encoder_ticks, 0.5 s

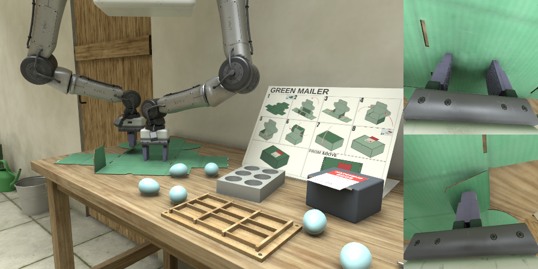R joints -18 28 -98 98 -22 -74 -67, -152 -89 40, 0 0 -100, -16 -99 0, 0. L joints 18 10 -124 94 9 -75 -68, -19 12 15, 0 0 -100, -16 -99 0, 58. Torso joints 602. Base. Camera 1044 96 291, -98 7 -18, 8 100 0
1849,2366,935,3164,1798,1209,1289,0,2247,2167,642,3114,2153,1189,1271,58,602,0,0,2048

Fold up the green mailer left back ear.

1854,2345,940,3110,1805,1243,1296,0,2245,2167,641,3102,2151,1202,1271,58,601,0,0,2048
